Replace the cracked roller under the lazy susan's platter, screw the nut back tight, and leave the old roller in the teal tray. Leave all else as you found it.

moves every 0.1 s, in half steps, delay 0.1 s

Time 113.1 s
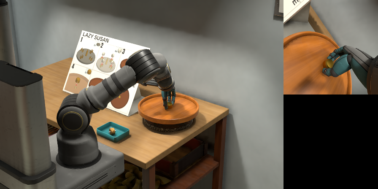C525 R524713684500600500544500590030t513517604i520560606m505560605e500634589

Rt500499500i500494500m500500499
Rt500510498i499495499m500495498
Rt501523494i498490497m500490496
Rt503532488i498485494m499484494
Rt503529489i498484494
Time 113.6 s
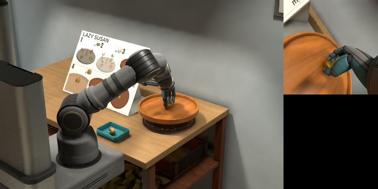C525 R524713684500600500544500590024t513521604i520557605m505558605e500634589

Rt502522493i498487496m500487496
R501500499500502500500t502520494i498488497m500489496
R501500499500504500500
R500500497500508500500
R501500499500516500500t502522493i498487496m500488495
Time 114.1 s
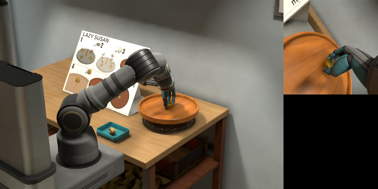C525 R524713684500600500545500589024t513521604i520557605m504558605e500634589

R500500500499528501500t502525491i498486495m500486494
R500500500499542501500t503528490i498484495m500485494
R499500499500552500500t503529489m500484494
R500500497500560500500i497484495
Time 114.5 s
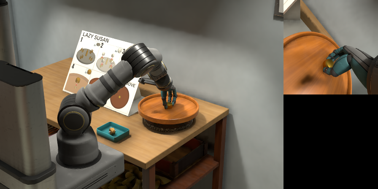C525 R524713684500600500560500580023t512521604i521556605m504557605e497631592

R500500497500562500500
R501500499500558500500
R500500497500540500500
hold
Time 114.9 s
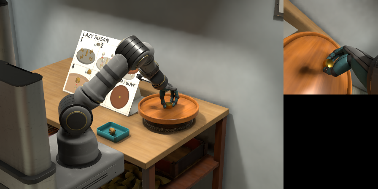C525 R524713684500600500585500553023t512521604i521557606m505558605e491627600

hold
hold
R500500497500530500500
R499500499500558500500
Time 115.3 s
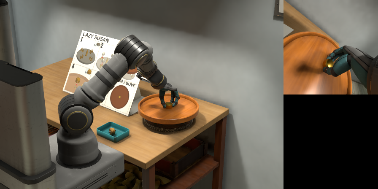C525 R524713684500600500587500550023t513521604i521557606m505558605e491627601

R499500499500582500500
R499500499500582500500
R499500499500558500500
R499500499499530501500
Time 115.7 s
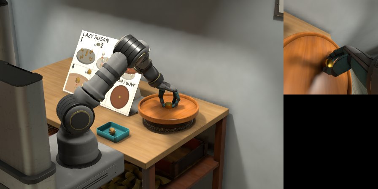C525 R524713684500600500600500505023t513521604i521557606m505557605e489630610

hold
hold
R499500499500500500500
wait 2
R500500497500528500500
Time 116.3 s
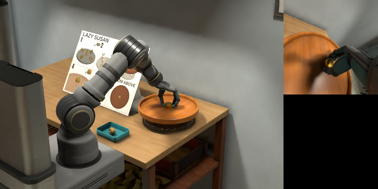C525 R525713684500600500600500500023t513521604i521557606m505557605e489631611

R500500497500558500500
R499500499500582500500
R499500499499582501500
R497500497500558500500
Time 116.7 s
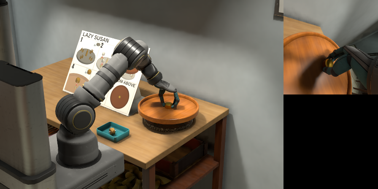C525 R525713684500600500595500468023t513521604i521556606m505557605e488637619

hold
R497500497500508500500
hold
hold
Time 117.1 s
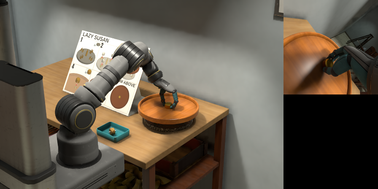C525 R525713684501600500587499450023t513521604i521557606m505557605e488639622

R499500499501520501500
R499500499501538501500
R499500499500538500500
hold
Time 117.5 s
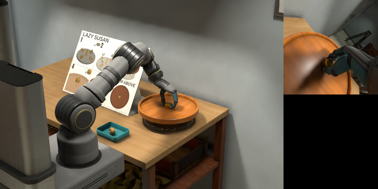C525 R525713684500600500581500442023t513521604i521557606m505557605e488641624

hold
hold
R501498499500500500500
hold
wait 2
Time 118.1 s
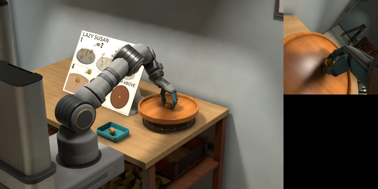C525 R525713684501600499575499434024t513520604i520557606m504557605e487643626

R501498499500500500500
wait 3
Rt502528489m500485493
Rt501514496i498492498m500493497
Rt500499500i500501500m500500501
Rm500501500
Rt500499500i500502500m500502500
Rt500499500i500502500m500502500
Rt500498500i500503500m500503500
Rt500492500i500509500m500509500
Rt500491500i499510500m501509500
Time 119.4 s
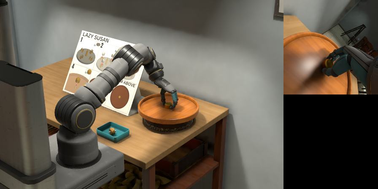C525 R525713684501600499575499434030t513517604i521560606m504560606e487643626

R500500500t500493500i499507500
Rt500497500
hold
Rt500501500i500499500m500499500
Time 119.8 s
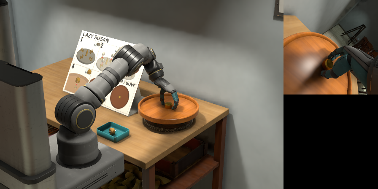C525 R525713684501600499575499434047t513509604i520568606m505568606e487643626

R501500499501478501500
R500500497501448501500
R500500497501422501500
R499498499500410500500
R499500499499408501500
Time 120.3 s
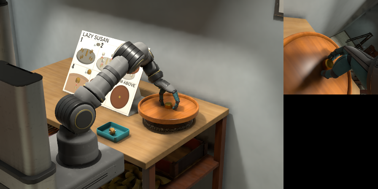C525 R525713684500600500589500454045t513510604i520568606m505567606e488638621

R499498499500406500500
R500500497500408500500
R501498499501406501500
R501500499500408500500
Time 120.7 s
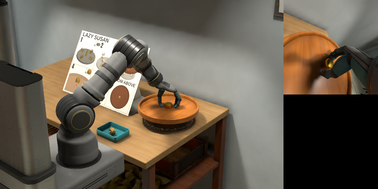C525 R524713684501600500600500508045t513510604i520568606m505567606e489629610

R501498499501408501500
R501500499500408500500e528502438
R503498500501408501500
R503498500501420501500
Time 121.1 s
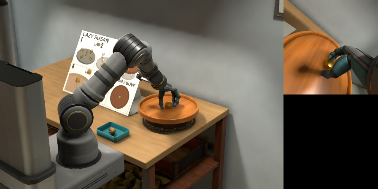C525 R524714683500600500580500560045t513510604i520568606m505567606e491626600

R503498500501442501500
R503498500501466501500
R501500501501482501500
R501500501500492500500
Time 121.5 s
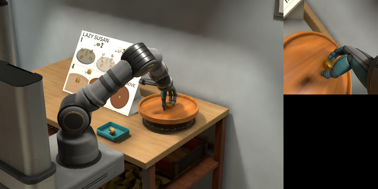C525 R524713683500600500550500586045t513510604i520568606m505567606e497631591

R500500500500496500500
hold
hold
hold
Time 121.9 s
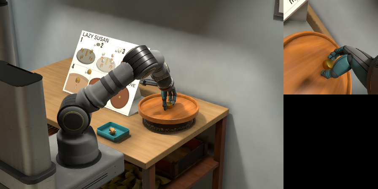C525 R524713683500600500547500588045t513510604i520568606m505567606e498632590

R500500500500492500500t500503500i500497499m500497499
R499500501500486500500t500507499i500496499m500496499
R500500500500486500500t500502500i500498500m500497500
R500498500t499504500i500495500m500495500
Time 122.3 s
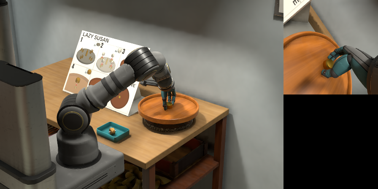C525 R524713683500600500542500591037t513515604i520564605m505564605e500634589

Rt499503500
Ri500495500m500495500
Rt500504500i500495500m500495500
Rt500504500i500495500m500498500
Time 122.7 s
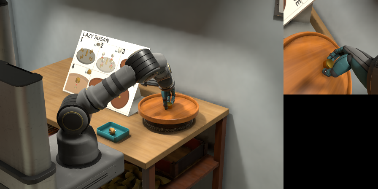C525 R524713683500600500541500591031t512517604i520560605m505560605e500634589

Ri500499500m500501500
Ri500498500m500498500
Rt501514497i499492498m500491497
Rt502522493i498487496m500487495
hold
Ri498487497m499487496
R501500499500502500500t501521494i499488497
R501500499500504500500
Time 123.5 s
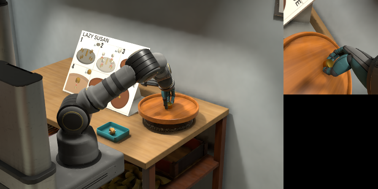C525 R524713684500600500541500591024t513521604i520557605m505558605e500634589

R501500499500508500500t502522492i499487496m500487495
R500500497499516501500t502526491i498486496m500486495
R500500497499528501500t502528489i497485495m500484493
R501500499500542500500t502527490m500485494
